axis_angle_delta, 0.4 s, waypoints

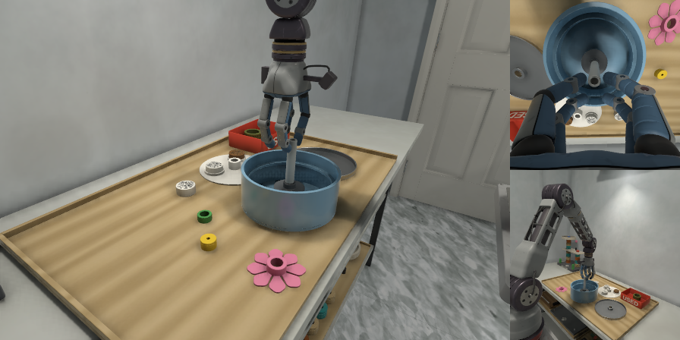R 777 140 152, -1 0 -100, 1 100 0, 23, tips 18 -19 146, 18 20 147, -18 19 147, -18 -19 147. Base. Camera 509 640 362, 50 -75 -44, -83 -56 1

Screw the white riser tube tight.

position: -0.2 1.1 0.0; rotation: 0.00 0.00 1.00 36.0; gripper: 1.1; thumb: 0.0 0.6 0.0; index: 0.0 -0.7 0.0; middle: 0.0 -0.5 0.0; ring: 0.0 0.5 0.0
base: 0.0 0.0 0.0
